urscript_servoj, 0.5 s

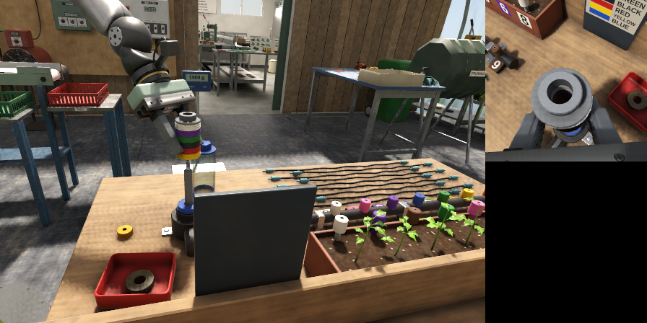R joints -20 50 -50 96 34 17 12, 667 -241 198, 41 -50 -76, -77 -64 1, 41. Torso joints 523. Camera 638 -741 397, 24 87 -42, 97 -24 6
servoj([-0.3550, 0.8643, -0.8805, 1.6676, 0.5985, 0.2992, 0.2181])
rq_move(159)
set_torso([0.523])

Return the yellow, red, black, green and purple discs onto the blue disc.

servoj([-0.3335, 0.8779, -0.8505, 1.6716, 0.6076, 0.2690, 0.2104])
rq_move(171)
